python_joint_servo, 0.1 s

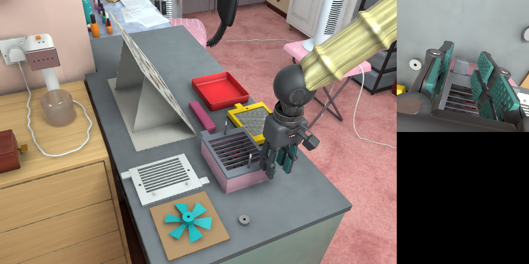R joints 152 20 21 123 -41 -43 65, 602 -168 93, 0 0 -100, 38 92 0, 37. Torso joints 506. Base. Camera 331 394 705, 52 -55 -65, -71 -70 2
arm.servo_j([2.662, 0.351, 0.360, 2.149, -0.709, -0.753, 1.134])
arm.gripper.move(0.037)
torso.move(0.506)
base.move(0.000, 0.000, 0.000)

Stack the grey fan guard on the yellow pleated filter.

arm.servo_j([2.640, 0.348, 0.355, 2.155, -0.734, -0.726, 1.151])
